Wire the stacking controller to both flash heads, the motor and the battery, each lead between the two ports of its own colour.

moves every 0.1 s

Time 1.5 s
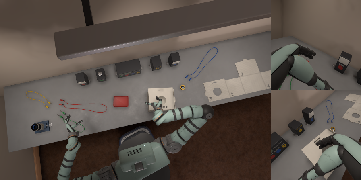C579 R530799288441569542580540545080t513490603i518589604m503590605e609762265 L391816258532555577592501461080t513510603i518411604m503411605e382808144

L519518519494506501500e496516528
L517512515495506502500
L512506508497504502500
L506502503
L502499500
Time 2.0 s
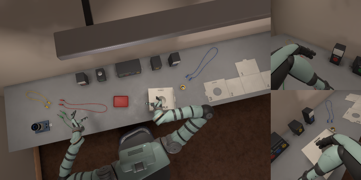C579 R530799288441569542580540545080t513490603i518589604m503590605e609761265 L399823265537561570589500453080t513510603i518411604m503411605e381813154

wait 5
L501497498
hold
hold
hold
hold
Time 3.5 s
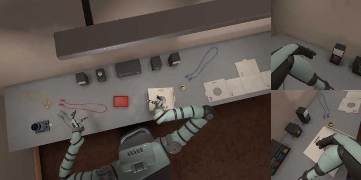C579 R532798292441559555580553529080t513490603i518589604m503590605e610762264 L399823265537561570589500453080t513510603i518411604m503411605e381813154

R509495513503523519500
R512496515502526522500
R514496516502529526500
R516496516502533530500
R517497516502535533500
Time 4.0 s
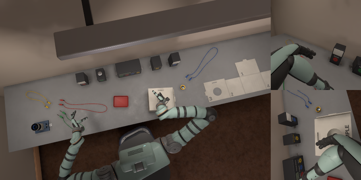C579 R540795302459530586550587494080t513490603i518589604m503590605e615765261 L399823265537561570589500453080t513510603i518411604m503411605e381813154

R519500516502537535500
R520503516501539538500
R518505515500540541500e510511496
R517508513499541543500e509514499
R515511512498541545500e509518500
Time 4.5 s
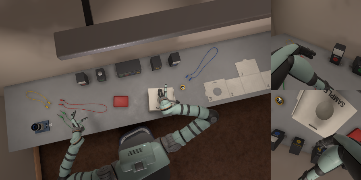C579 R551798311515519597466593487080t513490603i518589604m503590605e620771258 L399823265537561570589500453080t513510603i518411604m503411605e381813154

R511514512497541548500e508518500
R506518510496540549500e506520501
R501519509494539549500e505520502
R495518509493537549500e504520503
R489518509492536549500e501520506 L500498499
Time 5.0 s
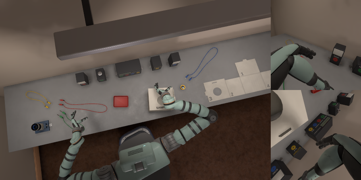C579 R552811317543561566410527534080t513490603i518589604m503590605e623782259 L399823265537561570589500453080t513510603i518411604m503411605e381813154

R484518508490533548500e500521507
R480516508489531547500e498522509
R477514507488529546500e498523509
R474512506488526545500e496520510
R472509506487524542500e494519510 Le500502501
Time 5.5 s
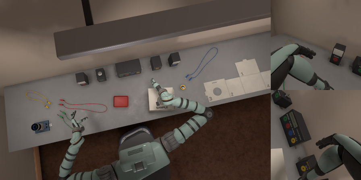C579 R538821320499595532446472580080t513490603i518589604m503590605e622793264 L399823265537561570589500454080t513510603i518411604m503411605e381813154

R472506505486522540500e493519511
R472505504486519537500e492516511
R473504503486516534500e490514511
R475502501486514531500e490513510
R478501500487512527500e491511509
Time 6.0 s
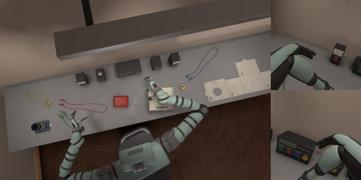C579 R521823322447583516494478597080t513490603i518589604m503590605e617801270 L399823265537561570589500454080t513510603i518411604m503411605e381813154

R480501500488510524500e491509509
R482499500489509520500e491508509
R485499499491507516500e493507507
R489499499493505513500e494505505
R492499499495503510500e495504504
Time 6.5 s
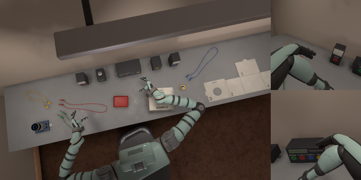C579 R512823322424564511512497599080t513490603i518589604m503590605e614805274 L399823265537561570589500454080t513510603i518411604m503411605e381813154

R495498499497502506500e497503503
R498498499498501503500e498502502
hold
hold
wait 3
R501498498
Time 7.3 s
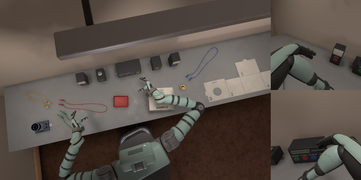C579 R511823322422561510513500599080t513490603i518589604m503590605e613805274 L399823265537561570589500453080t513510603i518411604m503411605e381813154

R502497498
hold
hold
R500499499
hold
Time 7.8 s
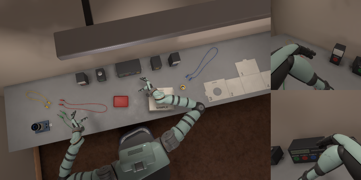C579 R511823322422562510513500599080t513490603i518589604m503590605e613805274 L399823265537561570589500453080t513510603i518411604m503411605e381813154

Ri499500500m500494500
Ri498500500m500472495
Ri496500500m501453477
Ri496500500m502456463
Rm503475466
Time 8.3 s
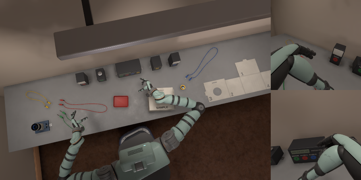C579 R511823322422562510513500599062t513490603i514589604m505540578e613805274 L399823265537561570589500453080t513510603i518411604m503411605e381813154

hold
Rm500498493
Rm500499495
R501499499t500502501i500497501
R503502501501497499500t500508501i500492499
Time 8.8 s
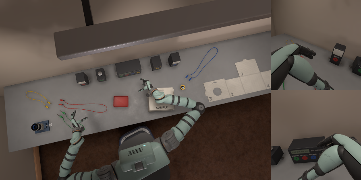C579 R511823322422562510513500599058t513490603i513586605m505537563e613805274 L399823265537561570589500453080t513510603i518411604m503411605e381813154

R505505504501493498500t500511498i500488494
R508509507501490497500t500512494i500488489
R510512509502486496500i500490487
R511514510502484495500i500490492
R512515512503483495500t497498492i501490496
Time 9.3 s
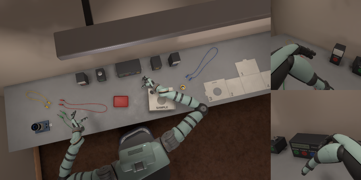C579 R515829326426567495491498600031t514509605i513568592m505536563e616799271 L399823265537561570589500453080t513510603i518411604m503411605e381813154

R512515513503482495500i501491499
R513515513503483495500t499499488
R512515513503483495500t499506492
R511515512503482495500t500510495
R511515511503481495500t501510497
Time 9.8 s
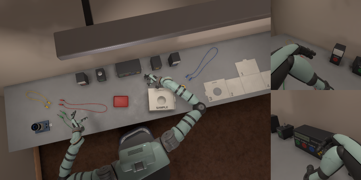C579 R523840334439574474455495589021t513514591i514559591m505536563e614802273 L399823265537561570589500453080t513510603i518411604m503411605e381813154

R511516510503481495500t500504499i500497499
R511516511503482494500t501508498i502489496m500500498
R511515511503482494500t500501499i500501500m499500500
R511515511503482495500t500502499i500500501m499500500
R510515511503483495500t500500501i499506502m500500501
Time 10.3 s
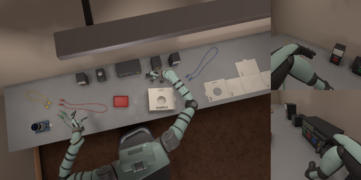C579 R529850340458581459427496568014t514519590i515556591m505536562e604814280 L399823265537561570589500454080t513510603i518411604m503411605e381813154

R510514510503484495500t500500501
R509512509502485495500
R507510506502488496500
R505506504502492497500
R503502501
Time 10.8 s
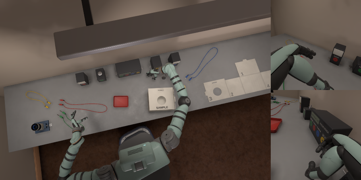C579 R534856345473585454413499550015t514520591i514559591m505536562e593817286 L399823265537561570589500454080t513510603i518411604m503411605e381813154

hold
R501498499500500499500
hold
hold
hold
B500493496
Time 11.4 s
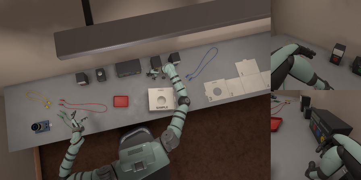C579 R534856345474585454413500550015t514520591i514559591m505536562e592817287 L399823265537561570589500454080t513510603i518411604m503411605e381813154

B500482490
B500470484
R506502502500500501500 L507496502499500501500 B500459478
L506497502 B500450473
B499443470
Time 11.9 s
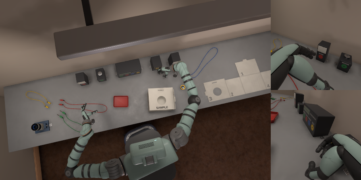C579 R557856350471585456416500555015t514520591i514559591m505536562e616817289 L417823278541562567586500448080t513510603i518411604m503411605e396813172

B499440468
B499438467
B499439467
B499443469
B500450473
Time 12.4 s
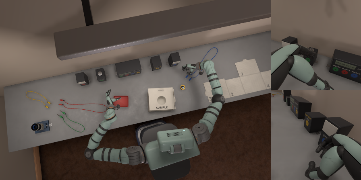C579 R609856357466585460424500565015t514520591i514559591m505536562e660817289 L462823303549562562579500438080t513510603i518411604m503411605e426813200

B500459478
B500469483
B500481489
hold
hold
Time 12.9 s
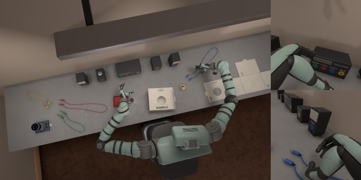C579 R637856359463585462428500570015t514520591i514559591m505536562e679817288 L487822315552562558574500433080t513510603i518411604m503411605e441813211

hold
hold
hold
hold
hold
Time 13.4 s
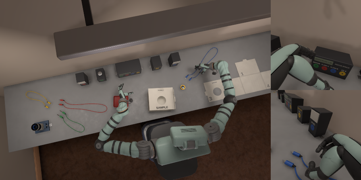C579 R636856359463585462428500570015t514520591i514559591m505536562e678817288 L486823314553562558574500433080t513510603i518411604m503411605e441813212

hold
R498498498
R497502496
R496507493
R493511490
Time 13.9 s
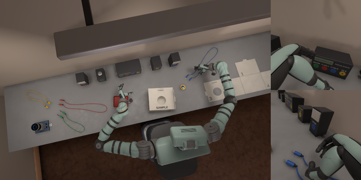C579 R635858357463585462428500570015t514520591i514559591m505536562e679818287 L486823314553562558574500433080t513510603i518411604m503411605e441813212

R490515488500499500500
R488517486
R487519485
R488518486
R489516487500499500500
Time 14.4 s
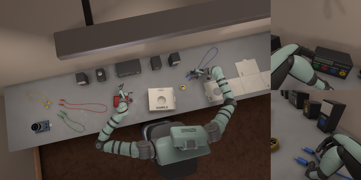C579 R629867351464585462428500569015t514520591i514559591m505536562e681824282 L486823314553562558574500433080t513510603i518411604m503411605e441813212

R491513489
R494509492
hold
R499499498
hold
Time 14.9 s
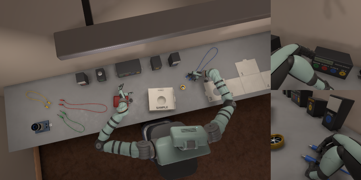C579 R626873347464585461427500568015t514520591i514559591m505536562e681826280 L486823314553562558574500433080t513510603i518411604m503411605e441813212

hold
R500500499
R500502499
R500504499
R500505499
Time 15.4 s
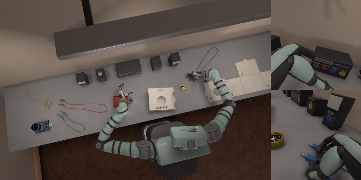C579 R626875347464585461427500569015t514520591i514559591m505536562e681827280 L486823314553562558574500433080t513510603i518411604m503411605e441813212

R499505498500499501500
R499505498
R500505498
R500503499
R500501499
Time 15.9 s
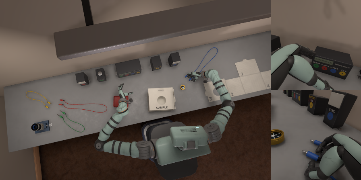C579 R625877347463585461427500568015t514519590i514559591m505536562e680829280 L486823314553562558574500433080t513510603i518411604m503411605e441813212

hold
hold
hold
R499501499t500505500i500496500
R498500498500500499500
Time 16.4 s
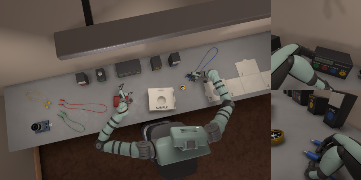C579 R625877347464585461427500568013t515521590i514557591m505536562e680829281 L486823314553562558574500433080t513510603i518411604m503411605e441813212

Ri500495500
Ri501496500
Ri501496500
Rt499502500i500496500
Rt499503500i500496500
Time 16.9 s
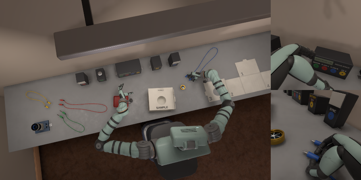C579 R625877347465585461427500568007t515524590i515552591m505536562e680829281 L486823314553562558574500433080t513510603i518411604m503411605e441813212

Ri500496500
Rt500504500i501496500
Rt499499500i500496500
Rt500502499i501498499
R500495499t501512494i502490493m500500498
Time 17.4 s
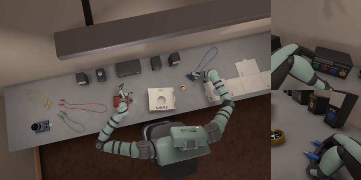C579 R625877347465585461427501568003t515526590i516548591m505536562e680829281 L486823314553562558574500433080t513510603i518411604m503411605e441813212

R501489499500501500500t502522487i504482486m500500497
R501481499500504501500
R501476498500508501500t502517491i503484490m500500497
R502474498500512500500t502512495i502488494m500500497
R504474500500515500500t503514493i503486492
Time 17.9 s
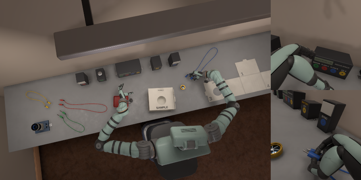C579 R626866347459585467438500578001t514529590i516547591m505537558e686823277 L486823314553562558574500433080t513510603i518411604m503411605e441813212

R507479501500516500500t503517490i503484489m500500497
R509485503500517500500t503519488i504482486
R513491505500518499500t504522486i505480484m500500497
R515494505500518499500t503518489i504482487
R516496505499518500500t503514492i503486491m500500498
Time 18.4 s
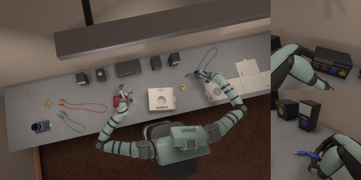C579 R632860350451585482467501594000t514529590i516547591m505537554e693814271 L486823314553562558574500433080t513510603i518411604m503411605e441813212

R516497506499518500500t502511494i502489493m500501498e507483495
R516497507500518499500e506482496
R516497506500518498500t502512494m500501499
R516497506500518498500
R515496506500518499500
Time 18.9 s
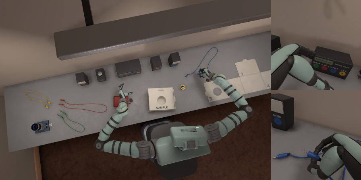C579 R641860355449586499502502600001t514528590i517547591m505538552e697805268 L486823314553562558574500433080t513510603i518411604m503411605e441813212

R515497506500519499500
R516497506499519499500
R516497506499518499500
R516497507500518499500
R515497507500519499500
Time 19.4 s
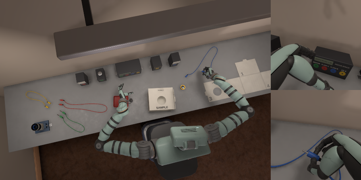C579 R650859359453587515536503593001t514528590i517547591m505538552e698802267 L486823314553562558574500433080t513510603i518411604m503411605e441813212

R515497506500519499500t503514493i501487492
R515496506500519499500t503513493
R514496506500518499500t503512494i501488493
R514497507500518499500t503515492i502486491
R515497507499519499500t502512494i501489493
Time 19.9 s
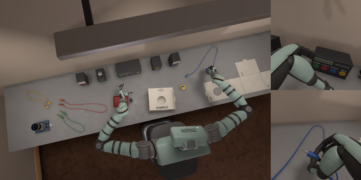C579 R659858364463588530567503575001t515528590i516547591m505538552e696805269 L486823314553562558574500433080t513510603i518411604m503411605e441813212

R515497506499519499500t503514493i502487492
R514497506500518499500
R514497507500518498500t503516491i503485489
R515497507500518498500t502512494i502488493
R515497506500518499500t502515493i503486491
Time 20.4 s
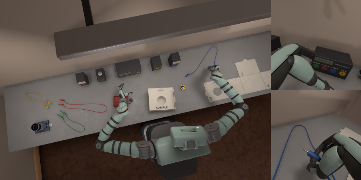C579 R667857369477589540588502547001t516528590i516547591m505538552e693809274 L486823314553562558574500433080t513510603i518411604m503411605e441813212

R514497506499518499500t502517491i504484489
R513497506499517499500
R512497506500515499500t502517490i504484488
R509497505500512499500t501513493i503487491
R506497502500509499500t501511495i502489493
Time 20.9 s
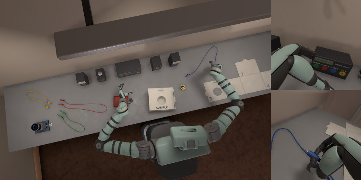C579 R674856372490590543598501521001t516529590i516547591m505538552e687813280 L486823314553562558574500433080t513510603i518411604m503411605e441813212

R503497500
R501498499500501499500i502488492
hold
hold
hold
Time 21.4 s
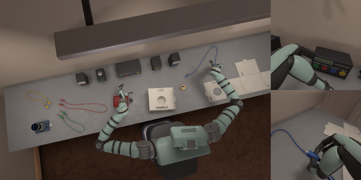C579 R675856372492590543598500518001t516528590i517547591m505538552e687814281 L486823314553562558574500433080t513510603i518411604m503411605e441813212

R500498500e500488504
Re501477506
Rt502513493i502487491e500476506
Rt502516491i502485489e499478505
Rt502513493i502487491e498479505
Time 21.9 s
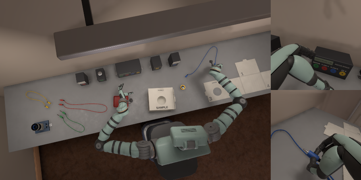C579 R675856373492590544598500518001t516528590i516547591m505538552e687803283 L486823314553562558574500433080t513510603i518411604m503411605e441813212

Re496480507
Rt501512494i502488492e496482506
hold
hold
hold
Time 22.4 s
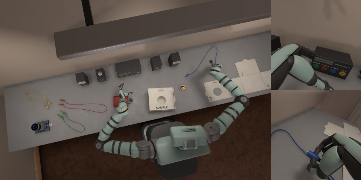C579 R675856373492590543598500518001t516528590i516547591m505538552e686796284 L486823314553562558574500433080t513510603i518411604m503411605e441813212

B500501500
B500507500
B500518500
R497497498 B500529500
B500539500
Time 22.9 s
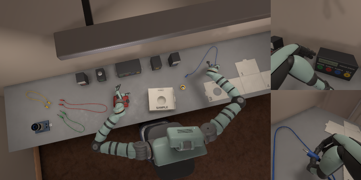C579 R666857371491590543598501518001t516528590i516547591m505538552e679796283 L477822312552562558574500433080t513510603i518411604m503411605e433813210

B499547500
B499554499
B500560499
B500563500
B499564500
